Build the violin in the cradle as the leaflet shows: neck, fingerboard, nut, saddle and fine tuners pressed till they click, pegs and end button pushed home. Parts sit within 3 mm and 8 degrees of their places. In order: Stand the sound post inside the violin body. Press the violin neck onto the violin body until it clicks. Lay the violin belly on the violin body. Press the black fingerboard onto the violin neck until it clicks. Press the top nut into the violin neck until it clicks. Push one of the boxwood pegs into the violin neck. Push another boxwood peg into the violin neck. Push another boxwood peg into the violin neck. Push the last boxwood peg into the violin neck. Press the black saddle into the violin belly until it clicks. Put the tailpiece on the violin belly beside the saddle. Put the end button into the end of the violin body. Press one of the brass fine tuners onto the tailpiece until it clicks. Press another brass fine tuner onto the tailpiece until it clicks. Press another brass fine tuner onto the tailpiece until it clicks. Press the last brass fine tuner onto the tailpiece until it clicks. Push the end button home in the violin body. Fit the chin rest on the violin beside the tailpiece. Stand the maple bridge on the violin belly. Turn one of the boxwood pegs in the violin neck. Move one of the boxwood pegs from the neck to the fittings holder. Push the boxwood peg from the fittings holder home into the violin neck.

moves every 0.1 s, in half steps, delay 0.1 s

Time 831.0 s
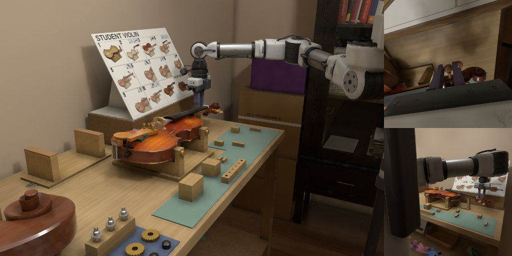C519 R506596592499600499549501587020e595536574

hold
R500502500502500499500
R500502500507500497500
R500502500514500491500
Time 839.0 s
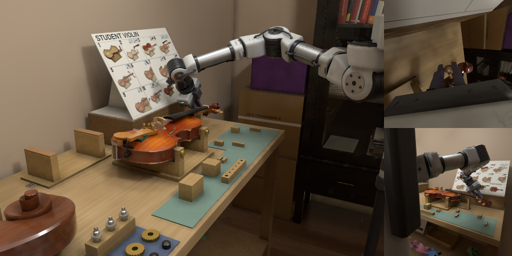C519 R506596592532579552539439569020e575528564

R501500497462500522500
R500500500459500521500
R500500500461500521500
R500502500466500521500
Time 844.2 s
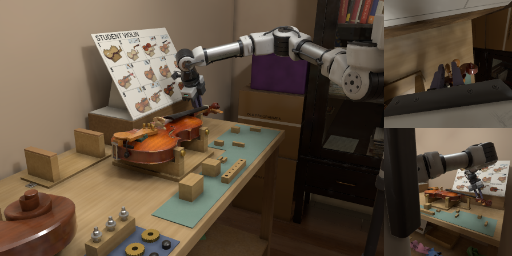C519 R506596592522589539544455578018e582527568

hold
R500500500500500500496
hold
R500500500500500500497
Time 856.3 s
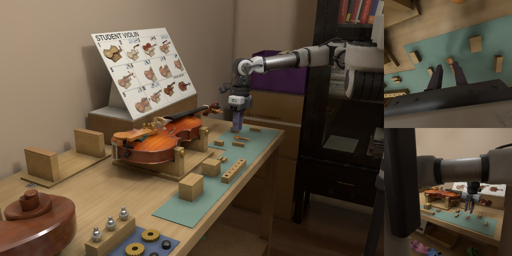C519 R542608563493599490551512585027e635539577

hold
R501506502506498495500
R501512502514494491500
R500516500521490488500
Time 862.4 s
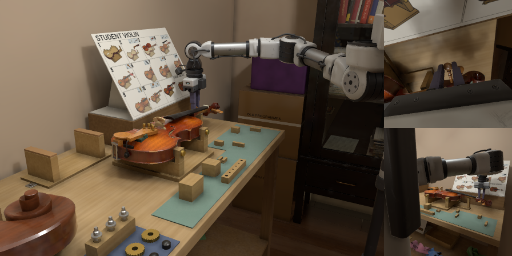C519 R503596593502600504548496588020e591535572

R521500488500500500510
R512500492498500501505
hold
R504502498499500498500
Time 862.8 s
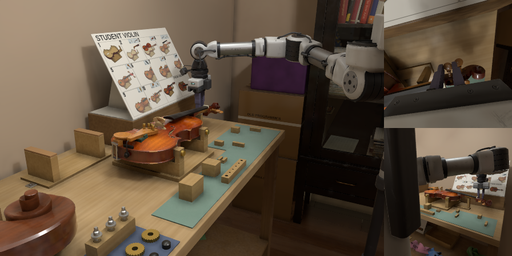C519 R507595591501600504548496588020e596534574

R502500499501500497500
R498502501510500493500
R496502502519500489500
R496502502519500489500
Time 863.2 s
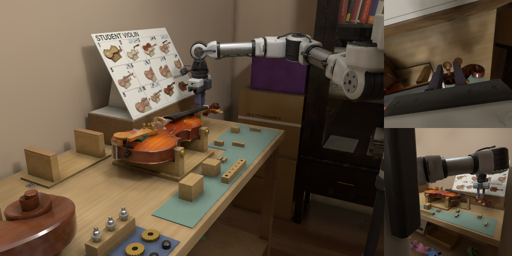C519 R508596591504600507548492587025e595533574

R498500501517500490500
R499500503511500495500
hold
hold
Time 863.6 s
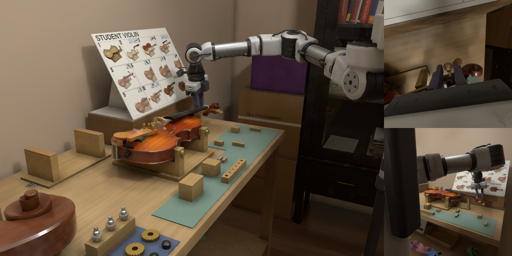C519 R507596591510598519547479586025e591530572

hold
R500500500504500498500
R500500500506500495500
hold
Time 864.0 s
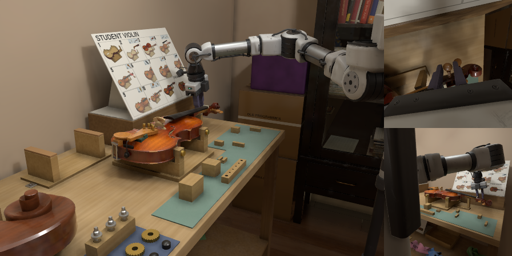C519 R507596592511597520547477585025e591530572

R500500500502500499500
hold
R502500499500500500494
hold
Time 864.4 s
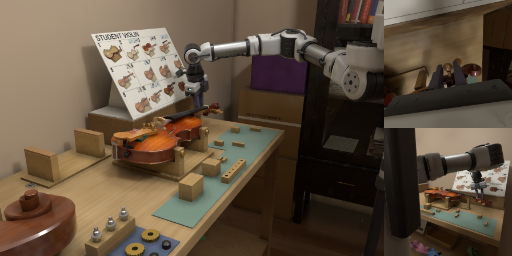C519 R507596592512597522547475585025e590530571

R500500500
hold
R500500500496500502500
R499500498490500507497
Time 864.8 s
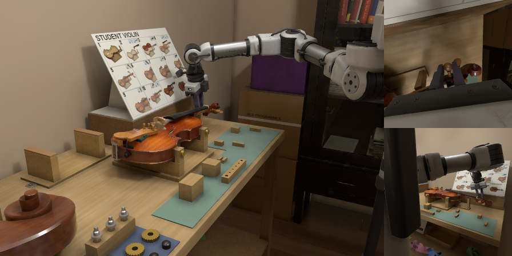C519 R507596592512597522547475585021e590530571

R500498500485500510500
R500498500483500510500
R499500498483500510500
R499500498483500510500
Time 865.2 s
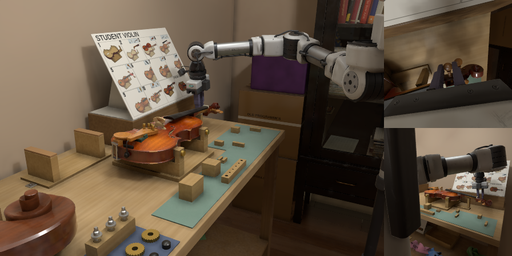C519 R507596591506599511548488587020e593532573

R500500500486500507500
R500500500
R500500500500500500504
hold
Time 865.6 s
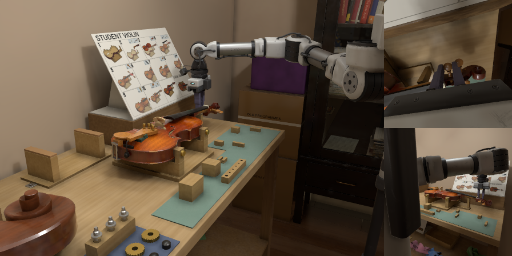C519 R507596591502600503548497588020e595534574

hold
hold
hold
hold
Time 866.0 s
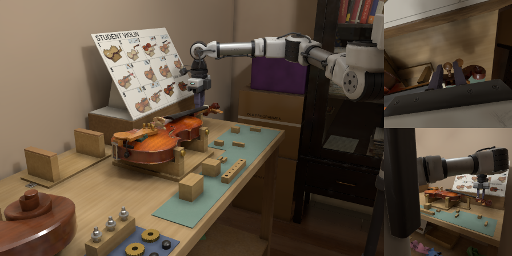C519 R507596591502600503548496588024e595534574

hold
hold
hold
R500502500
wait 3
R500484500500500500540
R500462500500500500540
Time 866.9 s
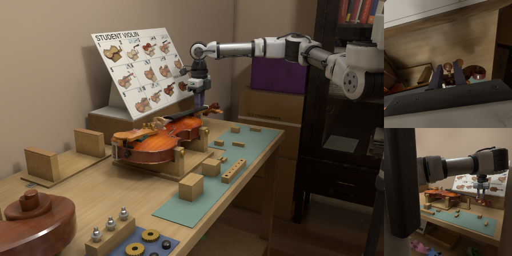C519 R507596591502600503548496588024e595534574

R499436498500500500540
R498420490498500501540
R488418466498500501540
R477426438500500500540
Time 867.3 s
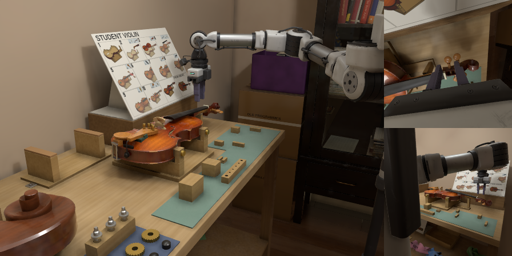C519 R507584590501600503548497588037e595528573

R468442418500500500528
R466454410
R467460407498502501500
R466460405
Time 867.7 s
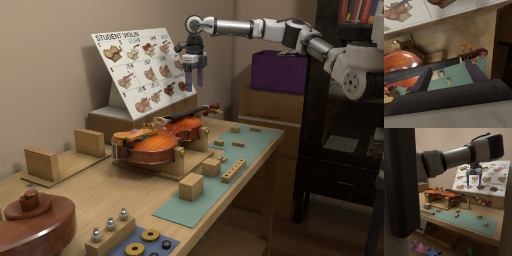C519 R501570574501600503548497588080e590521569

R466460405498500501500
R464462406
R467464412498500501500
R471468421
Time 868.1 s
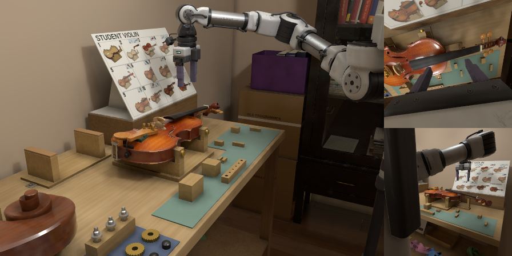C519 R494562554500600502549498587080e583516564

R479476441
R487484462
R494492483
R497498495
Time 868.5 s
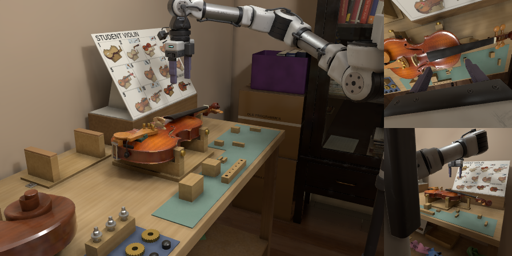C519 R489556540500600501549499587080e576513559

hold
hold
hold
hold
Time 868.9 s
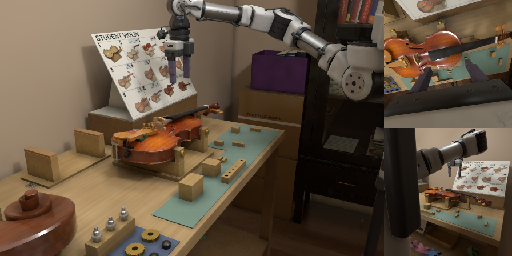C519 R489556539500600501549499587080e576513559

hold
hold
hold
hold
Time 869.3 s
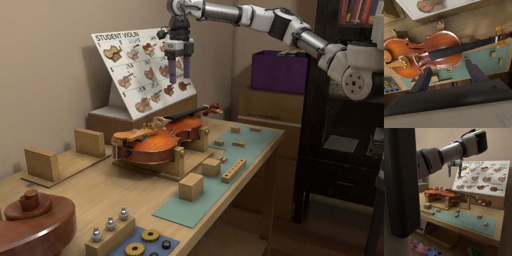C519 R489556539500600501549499587080e576513559

hold
hold
hold
hold
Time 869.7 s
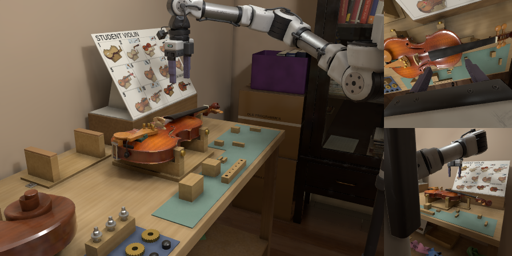C519 R489556539500600501549499587080e576513559

done
